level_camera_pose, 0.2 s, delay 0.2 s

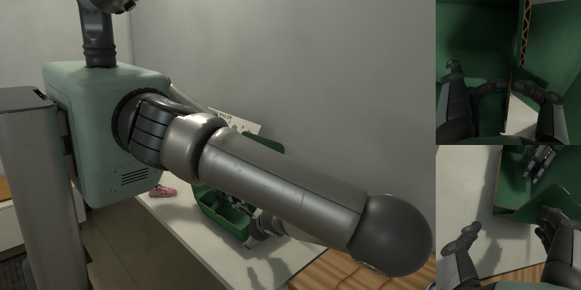R 130 595 763, -9 68 73, 49 -60 63, 99, tips 0 -59 145, 23 58 146, 0 58 147, -23 58 147. L 44 667 1043, 13 99 -8, -62 15 77, 0, tips 0 12 128, 23 -87 141, 0 -3 130, -23 -90 139. Base. Camera 702, 1 38 93, 100 -2 0
R533649441491568573549440563099t500500500i500500500m500500500r500500500 L511667511513599492438515577000t500500500i500500500m500500500r500500500 B500500500

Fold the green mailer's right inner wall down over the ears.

R525652450492561579551434556100t500499500m500501500 Lt500485490i500498499m500521483
